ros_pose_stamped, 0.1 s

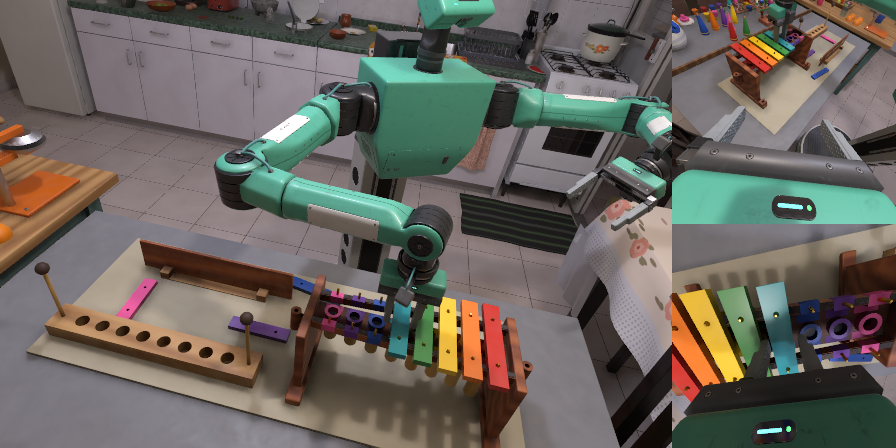R 623 -274 207, 0 -1 -100, -49 -87 1, 41. L 544 187 358, 6 -81 -59, -100 -7 0, 110. Base. Camera 1070 -603 811, -75 29 -60, 29 95 10
right_pose: {position: {x: 0.6232, y: -0.2740, z: 0.2072}, orientation: {x: 0.967, y: -0.253, z: 0.000, w: 0.004}}
right_gripper: {position: 0.0408}
left_pose: {position: {x: 0.5440, y: 0.1868, z: 0.3577}, orientation: {x: 0.652, y: -0.606, z: 0.333, w: 0.311}}
left_gripper: {position: 0.1100}
base: {forward: 0.0000, left: 0.0000, turn_left: 0.000}

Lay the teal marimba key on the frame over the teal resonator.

right_pose: {position: {x: 0.6235, y: -0.2733, z: 0.2148}, orientation: {x: 0.967, y: -0.253, z: 0.001, w: 0.002}}
right_gripper: {position: 0.0462}
left_pose: {position: {x: 0.5440, y: 0.1869, z: 0.3577}, orientation: {x: 0.652, y: -0.606, z: 0.332, w: 0.310}}
base: {forward: 0.0000, left: 0.0001, turn_left: 0.000}
